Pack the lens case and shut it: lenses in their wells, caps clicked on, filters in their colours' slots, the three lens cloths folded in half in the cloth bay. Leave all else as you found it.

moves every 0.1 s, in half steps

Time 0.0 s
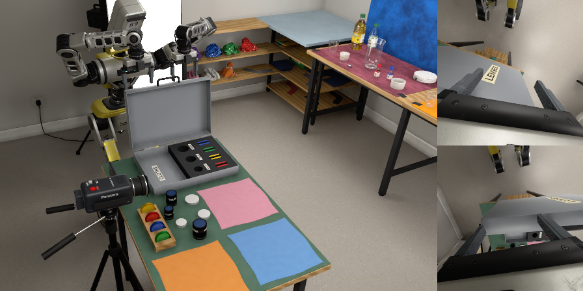C533 R418695674500600500583500555110e347653676 L465703715500600500583500555110e490661782

hold
R500496500 L500494500
R500482500e500482500 L500482500e500482500
R500466500e500464500 L500466500e500464500
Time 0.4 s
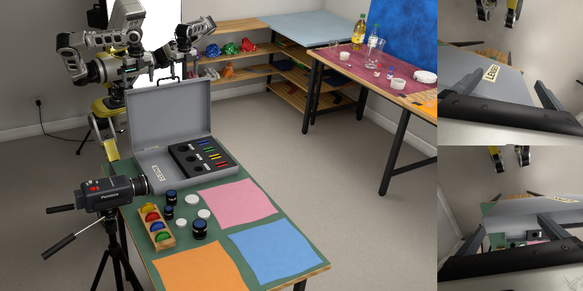C533 R418692674500600500583500555110e347651676 L465700715500600500583500555110e490660782

R500452500e500456500 L500454500e500456500
R500448500e502456501 L500448500e498456499
R500452500e502456501 L500452500e498456499
R500456500e500458500 L500456500e500458500
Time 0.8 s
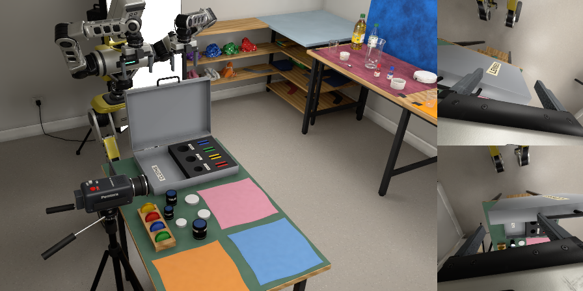C533 R418682674500600500583500555110e347642677 L465690715500600500583500555110e490650782

R500460500e500458500 L500460500e500458500
R500466500e498460499 L500464500e502460501
R500478500e497466498 L500478500e502466501
R500492500 L500492500e502484501
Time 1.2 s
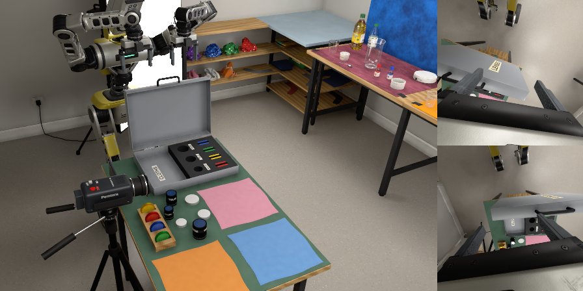C533 R418675674500600500583500555110e347633676 L465683715500600500583500555110e490642782

hold
hold
hold
hold
R500498500 B500500501
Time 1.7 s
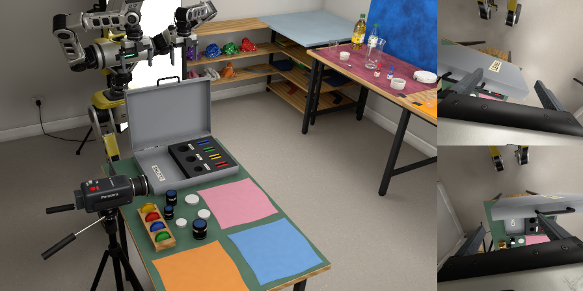C533 R418676674500600500583500555110e347633676 L465683715500600500583500555110e490641782

B500500506
B500500514
B500500522
R502500501 B500500530
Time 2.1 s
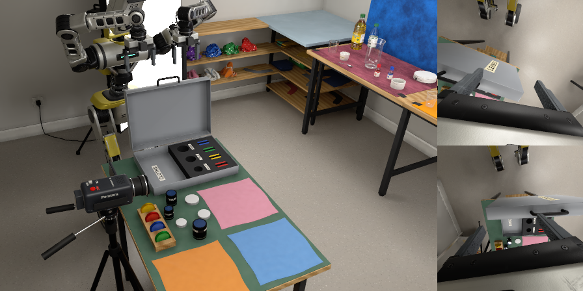C533 R423675676500600500581500559110e350633675 L468683719500600500581500559110e489641786

R502500501 L502500501 B500500538
B500500546
B500500552
B500500558
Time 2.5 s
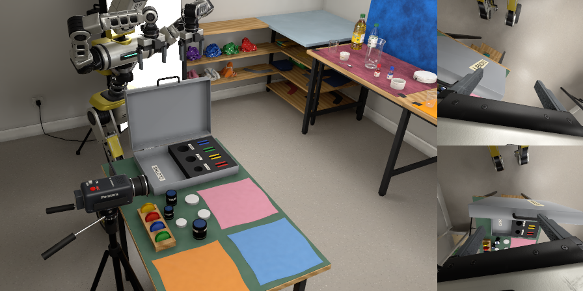C533 R436675684500600500571500570110e363633672 L474683733500600500571500570110e486642801

L499500502 B500500564
R502500501 B500500569
B500500573
B500500577
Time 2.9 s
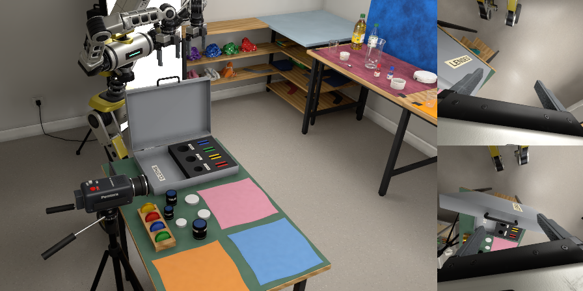C533 R452676698500600500555500584110e383633671 L479684754500600500554500584110e477642822

B500500580
B500500581
B500500582
B500500582
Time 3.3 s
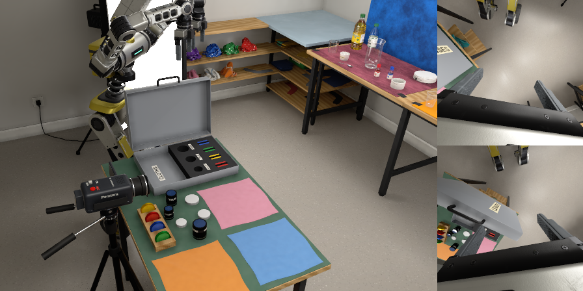C533 R467676718500600500532500595110e407633675 L479683779500600500532500595110e460642845

B500500582
B500500580
B500500578
B500500575
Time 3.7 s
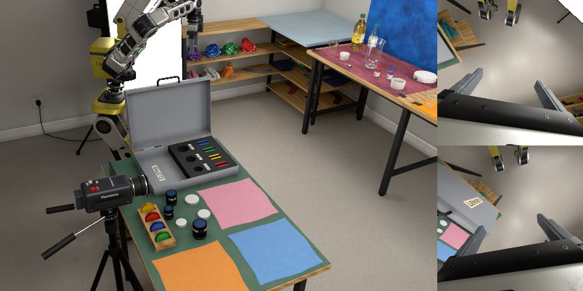C533 R476675741500600500509500600110e428633685 L473683803500600500508500600110e439642862

B500500571
B500500566
B500500561
B500500555
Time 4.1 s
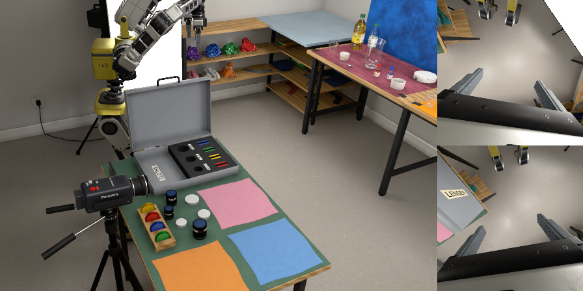C533 R479675761500600500489500599110e444633697 L464683821500600500489500599110e418642873

B500500549
B500500541
R500500497 B500500534
L501500498 B500500526
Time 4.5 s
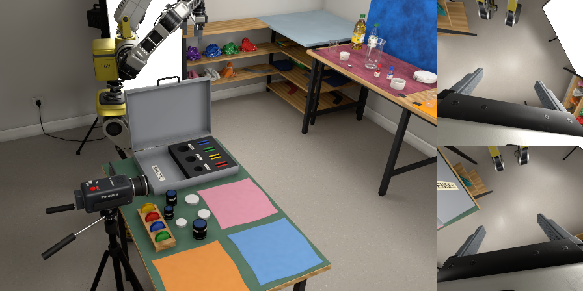C533 R479676771500600500478500598110e452633706 L458683830500600500478500597110e404642877

B500500518
B500500510
L501500498 B501500503
B506500500
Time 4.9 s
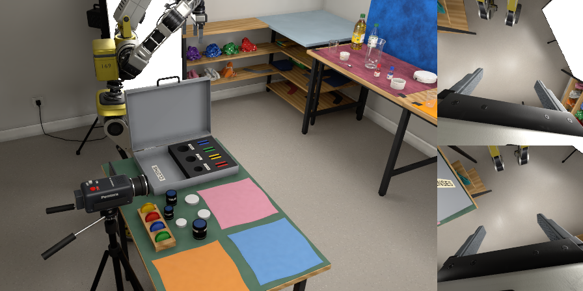C533 R479675775500600500475500597110e455633708 L456683833500600500474500597110e400642877

R501500498 B513500500
B520500500
B527500500
B534500500
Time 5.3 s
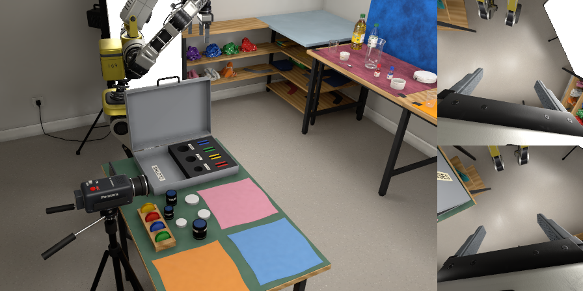C533 R489675777500600500475500597110e462633710 L465683835500600500474500597110e408642879

B541500500
B547500500
B552500499
B556500499
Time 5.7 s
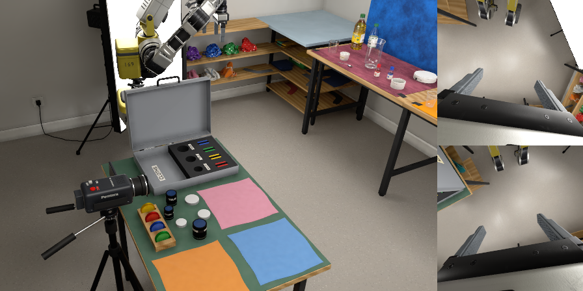C533 R509675782500600500475500597110e482633715 L486683840500600500474500597110e428641884

B560500500
B564500500
B567500500
B569500499
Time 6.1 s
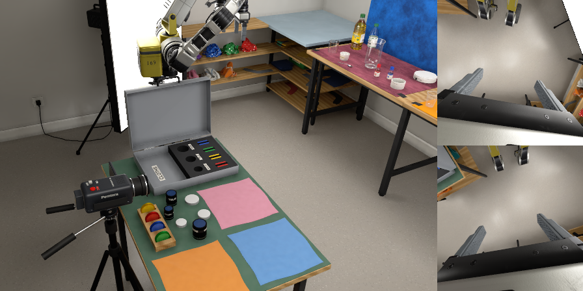C533 R537675790500600500475500597110e508633722 L513683847500600500474500597110e455641891

B571500499
B572500500
B572500500
B571500500
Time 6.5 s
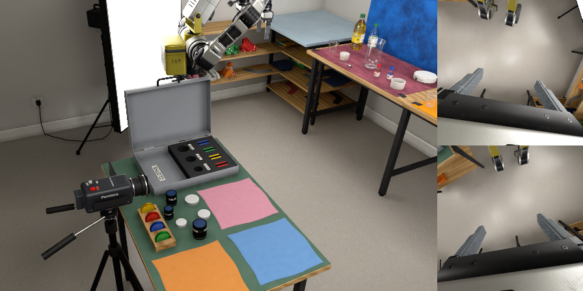C533 R567675797500600500475500597110e539633730 L544684855500600500475500597110e485642899

B569500499
B567500499
B565500500
B562500500
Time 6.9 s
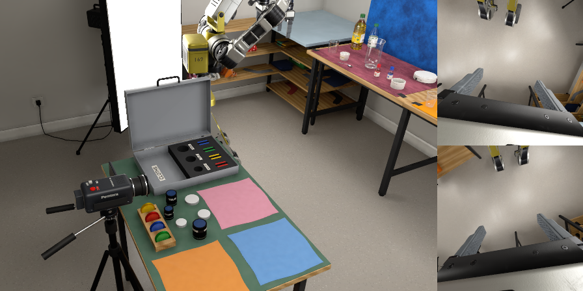C533 R596675805500600500475500597110e567633737 L572684862500600500475500597110e514642907

B558500500
B552500500
B547500500
B542500499
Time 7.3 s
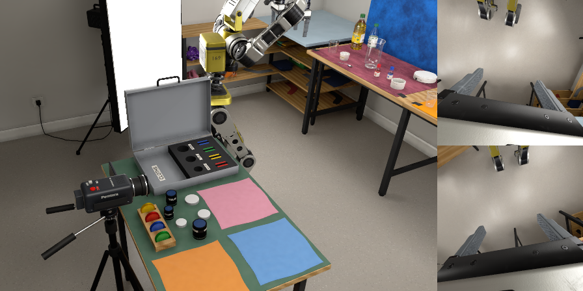C533 R617675810500600500475500597110e590633743 L594684868500600500475500597110e537642913

B536500499
B529500500
B522500500
B515500500
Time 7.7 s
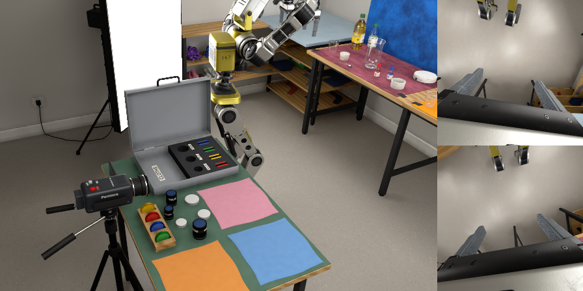C533 R629676813500600500475500597110e603633746 L606684871500600500475500597110e550642916

B507500500
B503500499
B503500493
B506500486
